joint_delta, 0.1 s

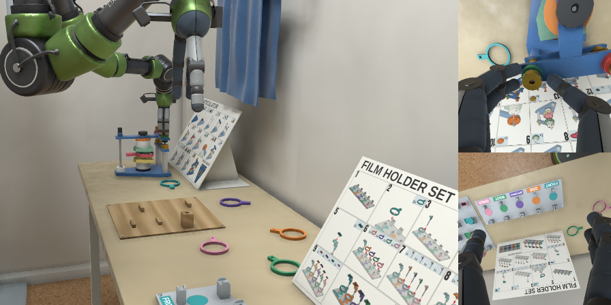R joints 38 -4 135 -35 -105 -138, 301 -469 402, 0 1 -100, 14 99 1, 126, tips 0 -75 146, 12 74 147, -12 74 147. L joints 32 15 70 -29 -58 -130, 501 534 165, -1 -3 -100, 29 96 -3, 34, tips 0 25 145, 12 -25 146, -12 -27 147. Torso joints 840. Base. Camera 87 -1195 481, 35 91 -22, 93 -35 3

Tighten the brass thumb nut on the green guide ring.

Rt500500500i500500500m500500500 L500500501500500500499t500500500i500501500m500502500 B500500500
